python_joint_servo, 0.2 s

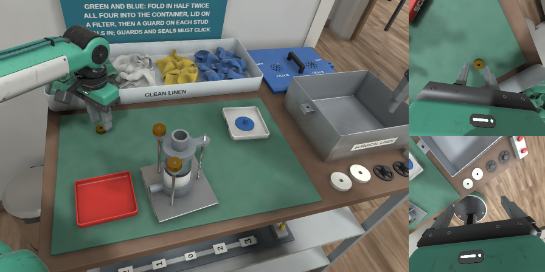R joints 107 44 -87 100 -75 102 -122, 571 -220 259, 0 0 -100, 0 -100 0, 110. L joints 88 66 -93 93 89 -84 2, 593 460 48, 1 -1 -100, 42 91 0, 35. Torso joints 589. Base. Camera 77 190 591, 70 1 -72, 13 -98 12
right.servo_j([1.867, 0.773, -1.522, 1.747, -1.314, 1.782, -2.134])
right.gripper.move(0.110)
left.servo_j([1.535, 1.158, -1.625, 1.623, 1.553, -1.471, 0.030])
left.gripper.move(0.035)
torso.move(0.589)
base.move(0.000, 0.000, 0.000)

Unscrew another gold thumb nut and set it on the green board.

right.servo_j([1.864, 0.774, -1.523, 1.750, -1.317, 1.779, -2.134])
left.servo_j([1.574, 1.164, -1.605, 1.681, 1.574, -1.529, -0.329])
torso.move(0.591)
